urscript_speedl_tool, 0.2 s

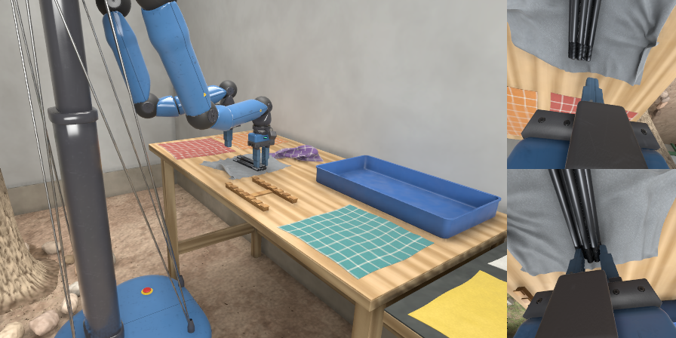R 35 451 1388, 0 100 -1, 80 0 60, 30. L -101 407 1509, 0 100 1, -80 0 -60, 0. Base. Camera 478, 0 32 95, 100 -1 0

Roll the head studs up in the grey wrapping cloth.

speedl(in_tool([0.000, 0.000, 0.000, 0.00, 0.00, 0.00]), a=5) # right
rq_move(151) # right
speedl(in_tool([0.000, 0.000, 0.000, 0.00, 0.00, 0.00]), a=5) # left
rq_move(255) # left
set_base([0.000, 0.000, 0.00])
